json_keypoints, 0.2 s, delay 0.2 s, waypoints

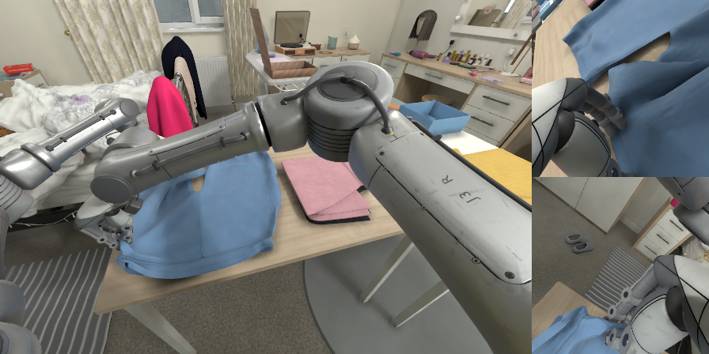R 342 382 848, 0 0 -100, -42 91 0, 0, tips 16 36 134, 27 49 134, 6 52 135, -11 51 132. L 677 486 783, 1 15 -99, -41 90 13, 54, tips 13 -15 134, 25 -86 136, 7 -86 135, -11 -86 131. Base. Camera 138 18 1258, 75 12 -65, 16 -99 0
{"right": {"points": [342.2, 382.1, 968.0, 346.2, 373.1, 848.0, 337.9, 391.3, 848.0], "thumb": [16.2, 36.0, 133.7], "index": [27.2, 49.1, 134.0], "middle": [6.1, 51.7, 135.5], "ring": [-11.5, 51.2, 131.8]}, "left": {"points": [675.9, 467.6, 901.5, 661.3, 519.1, 787.8, 691.8, 452.1, 777.8], "thumb": [12.8, -15.4, 134.1], "index": [24.7, -86.0, 135.6], "middle": [6.5, -85.8, 135.1], "ring": [-11.3, -86.2, 131.5]}, "base": [0.0, 0.0, 0.000]}

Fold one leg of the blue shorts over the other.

{"right": {"points": [341.6, 381.7, 967.9, 345.4, 372.5, 847.9, 337.0, 390.6, 847.9], "thumb": [18.0, 56.8, 126.1], "index": [21.7, 39.7, 129.5], "middle": [5.5, 45.0, 132.2], "ring": [-11.5, 50.9, 131.7]}, "left": {"points": [673.9, 477.1, 931.2, 659.7, 528.3, 817.7, 689.8, 463.1, 807.7], "thumb": [12.8, -19.4, 134.1], "index": [24.8, -87.8, 135.7], "middle": [6.7, -85.5, 135.0], "ring": [-11.3, -83.2, 131.5]}, "base": [0.2, 0.0, -0.001]}
